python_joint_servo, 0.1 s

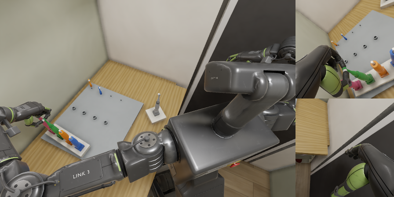R joints 69 105 -29 137 -70 79 -156, 285 -317 351, 0 0 -100, 96 29 0, 96, tips 15 -12 123, 21 106 124, 4 106 125, -13 107 122, -28 104 102. L joints 68 97 -64 69 127 -83 -75, 346 601 230, 4 0 -100, -69 73 -3, 2, tips 19 -34 106, 18 -57 109, 7 -45 63, -10 -43 56, -22 -42 51. Torso joints 422. Base. Camera -83 285 848, 54 -22 -81, -31 -95 5
right.servo_j([1.207, 1.827, -0.502, 2.385, -1.221, 1.370, -2.729])
right.gripper.move(0.096)
right.move_thumb(0.015, -0.012, 0.123)
right.move_index(0.021, 0.106, 0.124)
right.move_middle(0.004, 0.106, 0.125)
right.move_ring(-0.013, 0.107, 0.122)
right.move_little(-0.028, 0.104, 0.102)
left.servo_j([1.188, 1.686, -1.109, 1.205, 2.224, -1.442, -1.305])
left.gripper.move(0.002)
left.move_thumb(0.019, -0.034, 0.106)
left.move_index(0.018, -0.057, 0.109)
left.move_middle(0.007, -0.045, 0.063)
left.move_ring(-0.010, -0.043, 0.056)
left.move_little(-0.022, -0.042, 0.051)
torso.move(0.422)
base.move(0.000, 0.000, 0.000)

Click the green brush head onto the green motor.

left.servo_j([1.188, 1.685, -1.106, 1.207, 2.219, -1.443, -1.302])
left.gripper.move(0.011)
left.move_thumb(0.019, -0.026, 0.106)
left.move_index(0.017, -0.067, 0.108)
left.move_middle(0.007, -0.044, 0.065)
left.move_ring(-0.010, -0.042, 0.058)
left.move_little(-0.021, -0.041, 0.052)
